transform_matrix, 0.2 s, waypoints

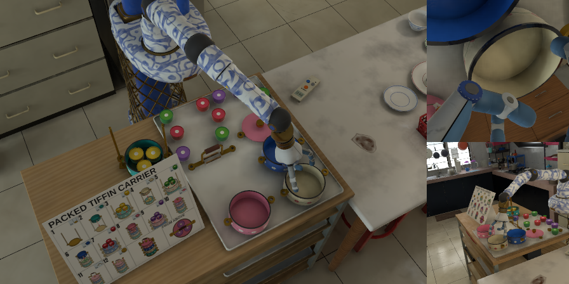R 764 165 76, 32 18 -93, 81 47 36, 93, tips 0 29 102, 59 34 146, -58 33 146. Base. Camera 1308 -420 1419, -49 25 -84, 46 89 -1
matrix: -0.497 0.807 0.318 0.764 0.868 0.465 0.175 0.165 -0.006 0.363 -0.932 0.076; gripper: 0.093; thumb: 0.000 0.029 0.102; index: 0.059 0.034 0.146; middle: -0.058 0.033 0.146
base: 0.000 0.000 0.000

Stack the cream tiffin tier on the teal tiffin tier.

matrix: -0.498 0.807 0.318 0.764 0.867 0.466 0.176 0.165 -0.006 0.363 -0.932 0.076; gripper: 0.107; index: 0.068 0.040 0.144; middle: -0.068 0.039 0.144
